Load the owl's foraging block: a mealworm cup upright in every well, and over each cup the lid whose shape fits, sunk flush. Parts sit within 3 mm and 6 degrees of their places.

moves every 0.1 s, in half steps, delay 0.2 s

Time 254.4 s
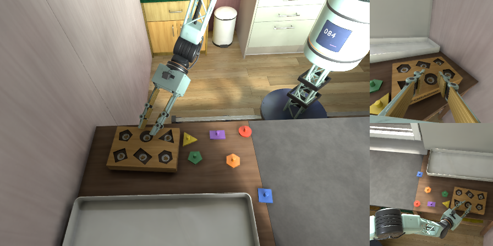C557 R460674359455552428415498552044e546525438

R607502507501474496500
R606502505501472496500
R607500507500472497500
R609500505501472496500
R609502505501474496500
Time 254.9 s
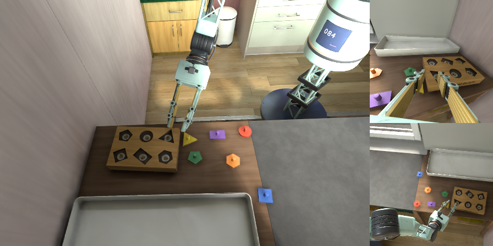C557 R489674362470553421406498534044e548518440

R606502505500476497500
R606506505500476497500
R594510504501480496500
R574514503501484496500
R550518502500488497500
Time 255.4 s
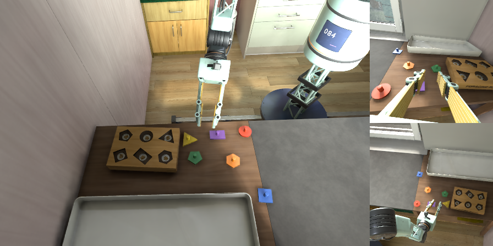C557 R517675364486554417401498516044e550513441

R527520501498492496500
R513514500
hold
hold
hold
